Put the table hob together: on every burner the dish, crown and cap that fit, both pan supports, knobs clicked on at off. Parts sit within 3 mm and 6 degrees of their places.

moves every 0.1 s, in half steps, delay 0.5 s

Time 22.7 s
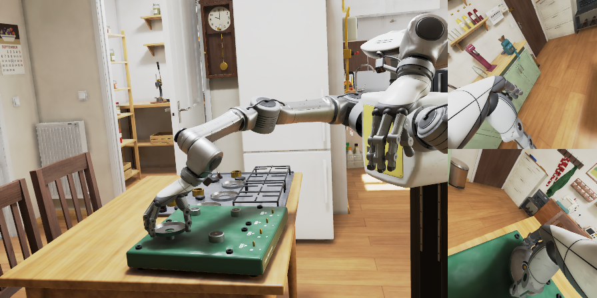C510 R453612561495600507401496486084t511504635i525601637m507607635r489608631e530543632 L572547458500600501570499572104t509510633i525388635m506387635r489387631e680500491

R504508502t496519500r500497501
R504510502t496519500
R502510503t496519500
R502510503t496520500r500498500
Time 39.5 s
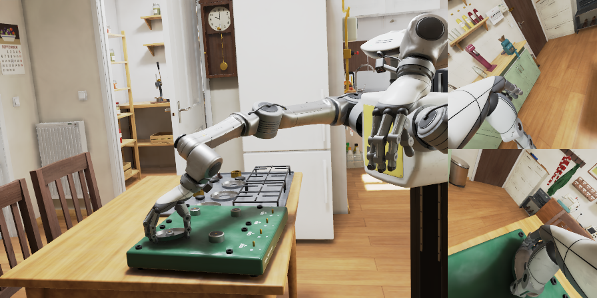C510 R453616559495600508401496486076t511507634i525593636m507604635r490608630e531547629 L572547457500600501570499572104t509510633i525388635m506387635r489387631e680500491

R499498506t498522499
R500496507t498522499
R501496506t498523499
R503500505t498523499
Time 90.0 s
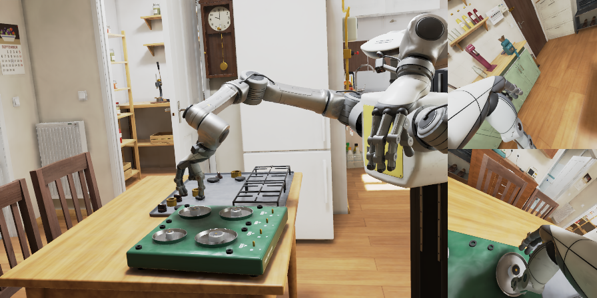C510 R465599613500600501425499566059t512513634i526589635m507588635r490544571e524522667 L572547458500600501570499572104t509510633i525388635m506387635r489387631e680500491

R470514603500518500500
R470514603500518500500
R471516601500516500500
R471520601501516502500
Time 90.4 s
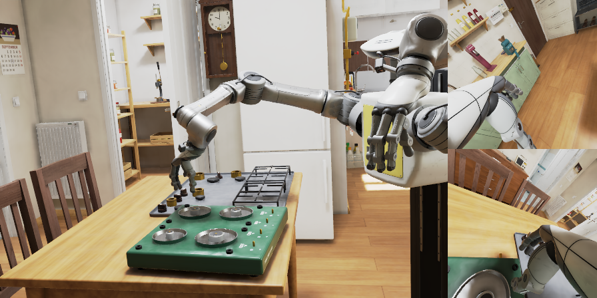C510 R457601635501600501434500575060t512513634i525589635m507589635r490544572e523522680 L572547458500600501570499572104t509510633i525388635m506387635r489387631e680500490

R472524602499516503500
R471526601499516503500
R472530595500516500500
R475536589500514500500
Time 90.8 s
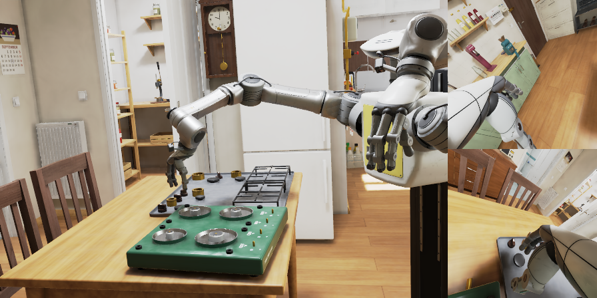C510 R449604660501600500445500584060t512513634i525589635m507589635r490544572e524526694 L572547458500600501570499572104t509510633i525388635m506387635r489387631e680500490

R478542575501512502500
R487542551501508502500
R494538525501504502500
R499526510
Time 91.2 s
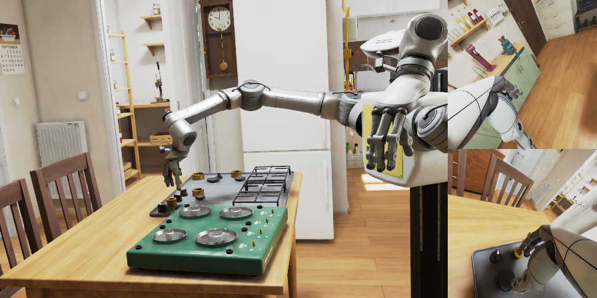C510 R441611681501600500456501590060t512513634i525589635m507589635r490544572e524532701 L572547458500600501570499572104t509510633i525388635m506387635r489387631e680500490

R501514502
hold
hold
hold
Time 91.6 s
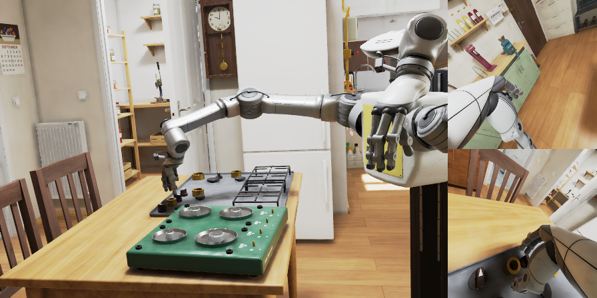C510 R437620693501600500461501592060t512513634i525589635m507589635r490544572e524539702 L572547458500600501570499572104t509510633i525388635m506387635r489387631e680500490

hold
R503498498
R504496495
hold
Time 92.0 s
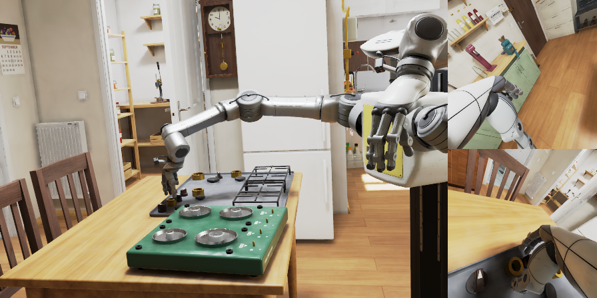C510 R437622694500600500462500592060t512513634i525589635m507589635r490544572e523541702 L572547458500600501570499572104t509510633i525388635m506387635r489387631e680500490

R504496495
hold
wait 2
R502510499t501504500i500496500m500497500
R502522499t501507500i500493500m500493500
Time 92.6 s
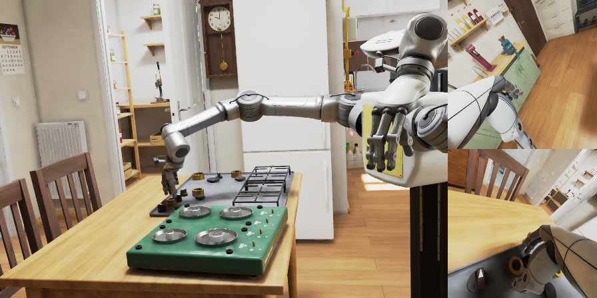C510 R437622693500600500461500592060t512513634i525589635m507589635r490544572e523540702 L572547458500600501570499572104t509510633i525388635m506387635r489387631e680500490

R503528498t502510500i500490500m500490500
R503522498t502511500i500489500m500489500
R504510500t502510500i500489500m500489500
R503502501t501509500i500489500m500490500
Rt500502499i500499499m500498499r500500499
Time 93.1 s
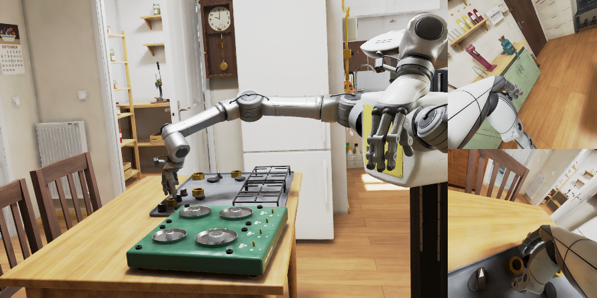C510 R437624693501600500461500592056t513515634i525587635m507587635r490544572e523542701 L572547458500600501570499572104t509510633i525388635m506387635r489387631e680500490

Rt501515496i499495498m500495497r500500497
Rt503528492i498490497m499490495
Rt502522494i499491498m499491497r500500497
Rt502521495i499490498m500490497r500500497
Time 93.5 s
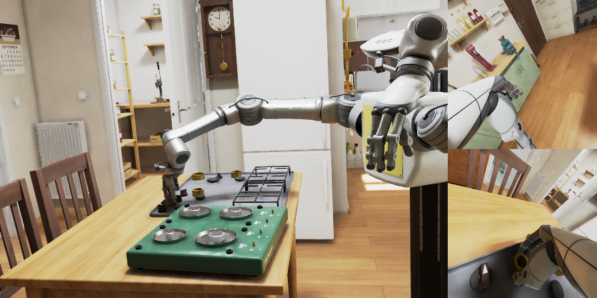C510 R437628693501600500462500592035t514525634i525576635m507576635r490544572e523544701 L572547458500600501570499572104t509510633i525388635m506387635r489387631e680500490

R504496500t501520495i499489498m500489497r500500497
R504492500t501520495r500500497
R502486499t501520495r500500497
R502476499t501521494r500501497
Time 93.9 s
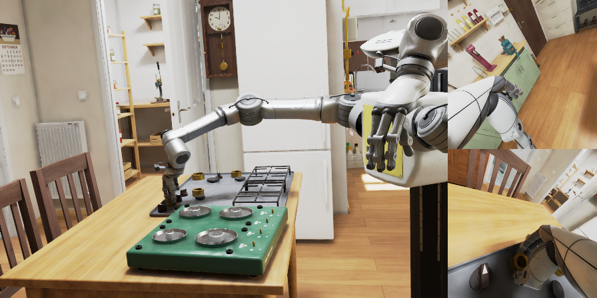C510 R437628693500600500461500592032t515527634i525575635m507575635r490544569e523544701 L572547458500600501570499572104t509510633i525388635m506387635r489387631e680500490

R503472498t501521494r500501497
R504476500t501521494
R503482498t502524493i498488497m500488496r499501498
Rt502527492i498486496m500487495
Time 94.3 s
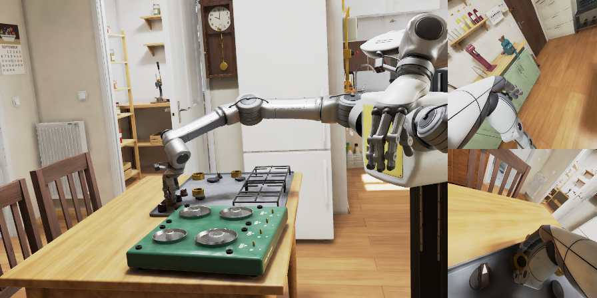C510 R437627693500600500461500592032t515526634i526575635m507575635r490544565e523544701 L572547458500600501570499572104t509510633i525388635m506387635r489387631e680500490

Rt503530490i498485495m499485494r500501499
Rt502530490r500501499
Rt502530490m499486495
R503494498t502529490
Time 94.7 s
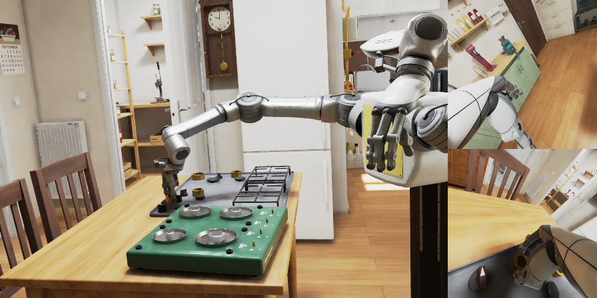C510 R437623693500600500461500592032t515526634i526575635m507575635r490545562e523541702 L572547458500600501570499572104t509510633i525388635m506387635r489387631e680500491

R504484495t502529490
R505470485500496500500t502529490
R507460465500490500500t502529491
R509454443500484500500t502529491
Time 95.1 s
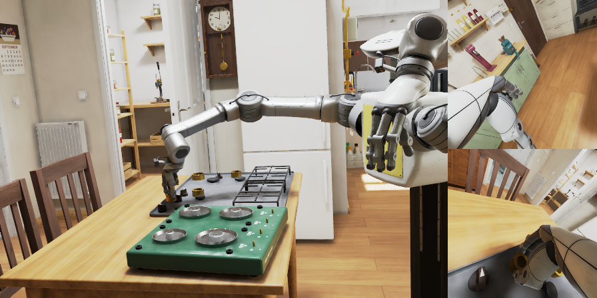C510 R437623693500600500461500592032t515527634i525574635m506574635r489546560e523541702 L572547458500600501570499572104t509510633i525388635m506387635r489387631e680500490

R510452418500476500500t502529490
R512454401500472500500t502529490
R514460393500470500500t502529490
R512464391500468500500t502529490
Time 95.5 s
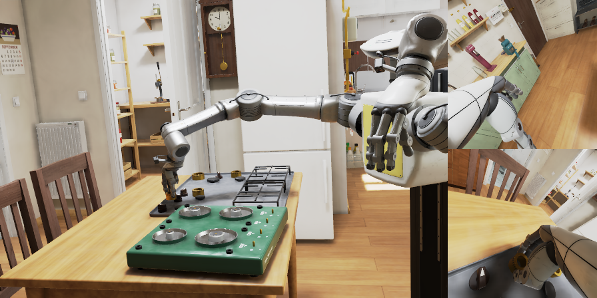C510 R437620692501600500460500592031t515527634i525575635m506574635r489547560e523539702 L572547458500600501570499572104t509510633i525388635m506387635r489387631e680500490

R512468391500468500500t502529490
R514472390499468498500t502529490e494486449
R513474388499468498500t502529490
R513476388500468500500t501529490
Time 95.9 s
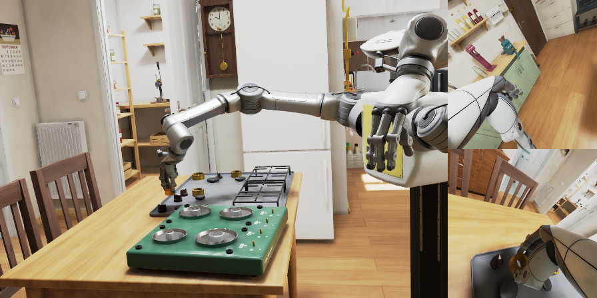C510 R439610673500600500444500583032t515527634i525575635m506574635r489547560e524531697 L572547458500600501570499572104t509510633i525388635m506387635r489387631e680500490

R515478387498468501500t501529490
R515482387498466501500t501529490
R513482388500466500500t501529490
R513484388499468498500t501529490
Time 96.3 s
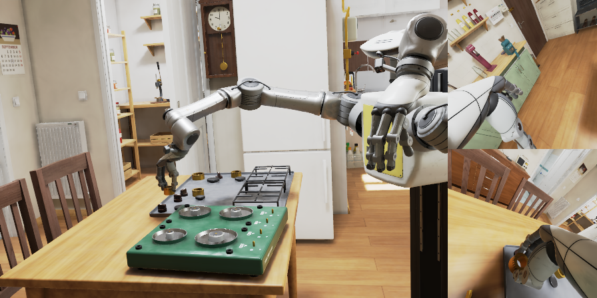C510 R442605653501600500428500569031t515527634i525575635m506574635r489547560e523527691 L572547458500600501570499572104t509510633i525388635m506387635r489387631e680500490

R515488387497468499500t501529490
R514492390498466501500t501529490
R513492388498466501500t501529490
R513494388498466501500t501529490
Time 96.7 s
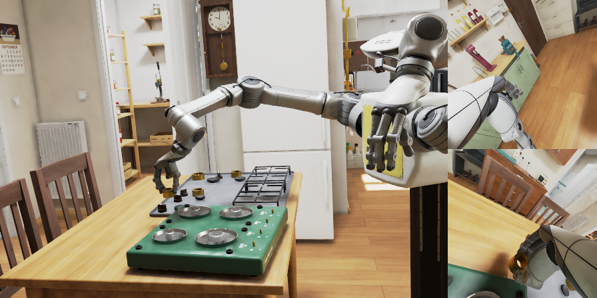C510 R444601629501600501413500550031t515527634i525575635m506574635r489547560e522526680 L572547458500600501570499572104t509510633i525388635m506387635r489387631e680500491

R513500388498468501500t501529490
R512506391498468501500t501529490
R514514397498470501500t501529490
R512520410499474503500t501529490
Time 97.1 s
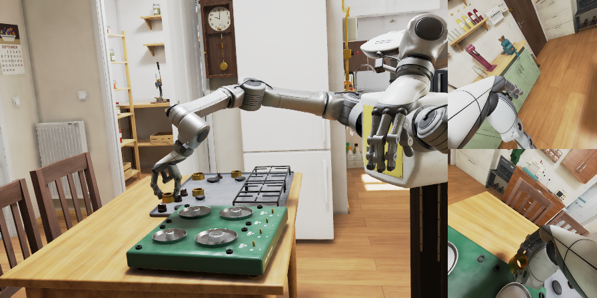C510 R447599605501600501404501527031t515527634i525575635m506574635r489547560e522527667 L572547458500600501570499572104t509510633i525388635m506387635r489387631e680500491

R508528434499480503500t500529490
R506532461498488501500t500529490
R505526485498494501500t500529490
R502516499t500529490
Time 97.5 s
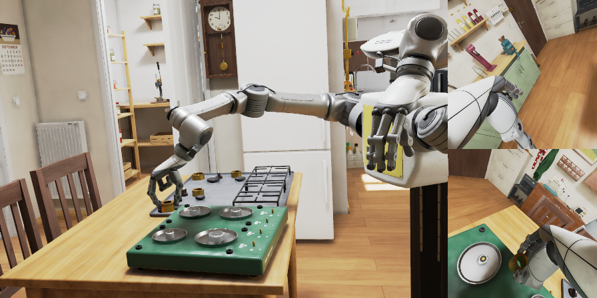C510 R450599581502600501400502503031t515527634i525575635m506574635r489547560e524532652 L572547458500600501570499572104t509510633i525388635m506387635r489387631e680500491

Rt500529490
Rt500529490
R504498502t500529490
Rt500529490
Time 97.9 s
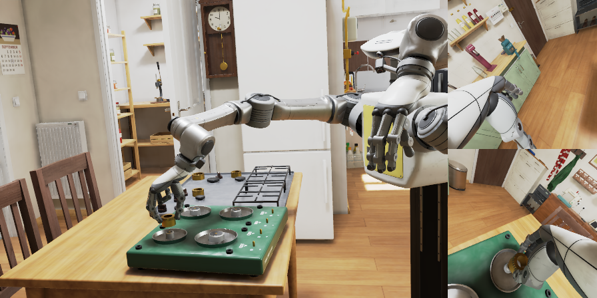C510 R452605565502600501401502488031t515527634i525575635m506574635r489547560e527541639 L572547457500600501570499572104t509510633i525388635m506387635r489387631e680500491

Rt500529490
Rt500529490
Rt500529490
R503498505t500529490
Rt500529490
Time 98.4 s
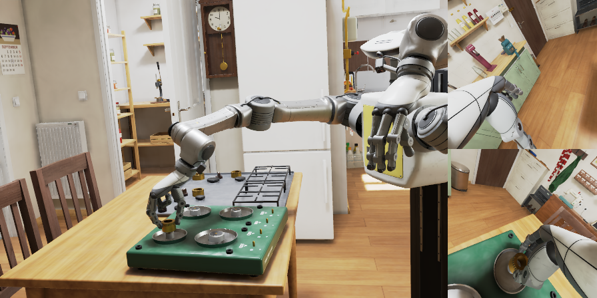C510 R452607565501600501401501487031t515527634i525575635m506574635r489547560e527541639 L572547457500600501570499572104t509510633i525388635m506387635r489387631e680500491

Rt500529490
Rt499529490
Rt499529490
R505498504498500501500t499529490
R507498503496500500500t499529490m500486495
R507500503t499529490
R504504502t499529490
R504508502t499529490
